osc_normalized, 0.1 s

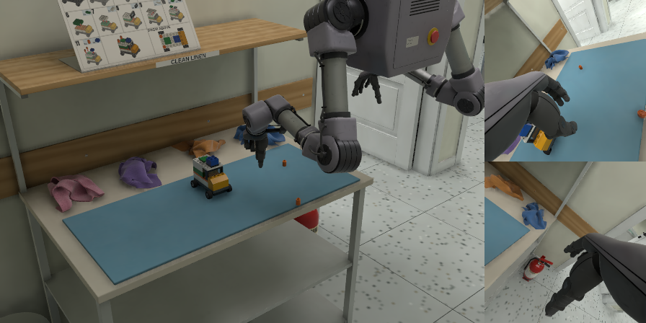R 330 -310 238, 0 0 -100, 100 0 0, 96, tips 15 -12 123, 26 105 124, 5 106 125, -16 106 122, -40 102 103. L 289 244 157, 1 0 -100, -78 62 0, 42, tips 15 -18 124, 23 -75 125, 5 -75 125, -11 -40 66, -27 -38 59. Base. Camera -940 1237 935, 72 -54 -44, -60 -80 -1

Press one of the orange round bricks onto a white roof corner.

[0.000, 0.000, 0.000, 0.000, 0.000, 0.000, -1.00, 0.000, 0.000, 0.000, 0.000, 0.000, 0.000, 0.000, 0.000, 0.000, 0.000, 0.000, 0.000, 0.000, 0.000, 0.000, -0.100, -0.067, -0.052, 0.009, 0.007, -0.100, 0.14, 0.000, 0.000, 0.000, 0.000, 0.000, 0.000, 0.000, 0.000, 0.000, 0.000, 0.000, 0.000, 0.000, 0.000, 0.000, 0.000, 0.000, 0.000]
